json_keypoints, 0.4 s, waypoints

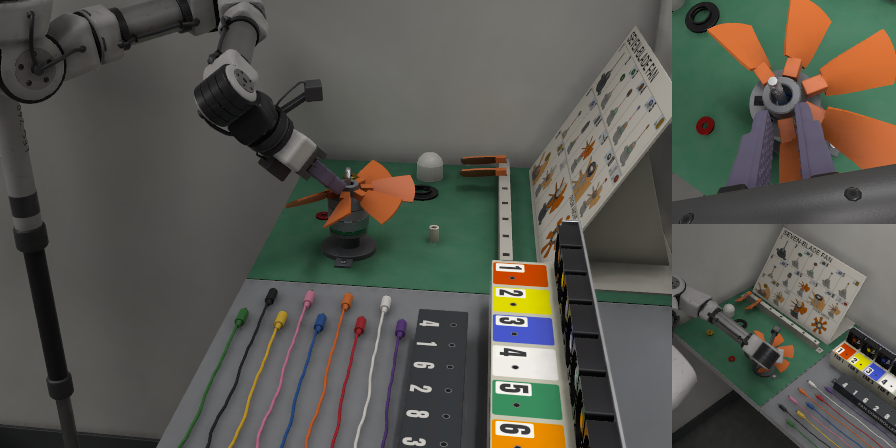R 701 4 938, 55 44 -71, 62 -78 -1, 19. Base. Camera 909 -1207 1437, -15 90 -42, 99 16 -1
{"arm": {"points": [634.2, -49.0, 1022.5, 688.5, 19.5, 938.0, 712.6, -10.8, 937.7]}, "base": [0.0, 0.0, 0.000]}

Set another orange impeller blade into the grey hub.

{"arm": {"points": [639.9, -41.1, 1058.5, 693.8, 29.7, 974.7, 721.8, -7.2, 974.4]}, "base": [0.1, -0.1, 0.000]}
